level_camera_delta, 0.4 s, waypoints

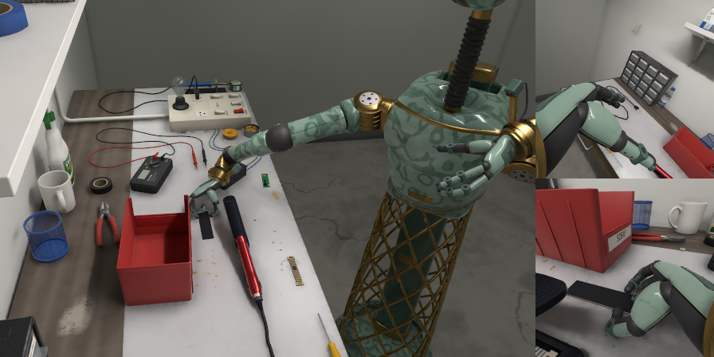R -133 841 974, 14 71 -69, -98 0 -21, 17, tips 15 18 90, 15 57 91, 5 36 61. L 317 425 650, -86 43 29, 24 -16 96, 81, tips 13 10 103, 18 -89 104, 3 -89 105. Camera 839, 3 58 81, 100 -5 0

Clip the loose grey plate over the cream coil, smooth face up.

R499485501499500500495t499503499i500497500m500500496 L498500501500500500500
